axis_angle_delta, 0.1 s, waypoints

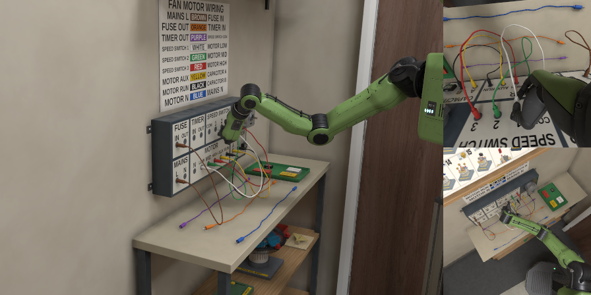R 518 -595 278, 9 -97 -24, 21 26 -94, 1, tips 18 35 106, 19 57 108, 7 45 64, -10 43 57. Base. Camera 1150 919 647, -37 -89 -25, -93 38 2

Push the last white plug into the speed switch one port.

position: 0.3 -0.6 0.1; rotation: 0.17 -0.60 -0.78 0.9; gripper: 0.0; thumb: 0.1 0.4 -0.2; index: 0.1 -0.4 -0.2; middle: 0.0 0.0 0.0; ring: 0.0 0.0 0.0
base: 0.0 0.0 0.0
